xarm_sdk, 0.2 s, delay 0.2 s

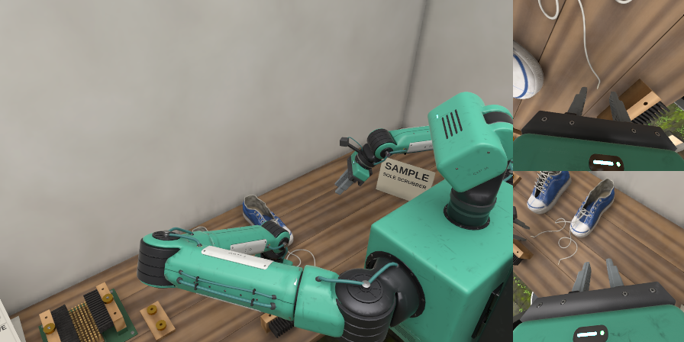R 536 -182 208, 37 39 -84, 73 -68 1, 30. L 444 174 44, -4 8 -100, -88 -47 0, 44. Base. Camera -200 650 1073, 67 -46 -59, -58 -81 -3
right.set_servo_cartesian([535.8, -182.1, 208.2, 179.6, -32.3, 47.3])
right.set_gripper_position(232)
left.set_servo_cartesian([444.4, 174.0, 44.3, 179.9, 5.0, -62.2])
left.set_gripper_position(338)
base.move(0.0, 0.0, 0.0)

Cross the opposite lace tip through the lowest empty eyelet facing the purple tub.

right.set_servo_cartesian([535.7, -182.3, 208.2, 179.7, -32.4, 47.3])
left.set_servo_cartesian([445.0, 183.1, 32.6, 180.0, 5.0, -62.0])
